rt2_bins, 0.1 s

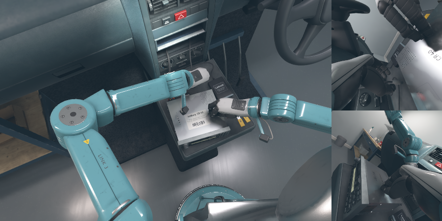R 435 49 64, 15 37 -92, 32 86 40, 0, tips 14 48 122, 21 51 126, 7 50 124. L 568 106 67, 36 11 -93, -43 90 -7, 30, tips 15 -25 124, 21 -69 125, 4 -69 126. Base. Camera 159 179 804, 38 5 -93, -4 -100 -7

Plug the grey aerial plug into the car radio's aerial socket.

0 128 128 128 128 128 128 255 128 128 128 128 128 128 128 128 128 130 129 123 127 128 126 174 128 128 128 128 128 128 128 128 128 128 128 128
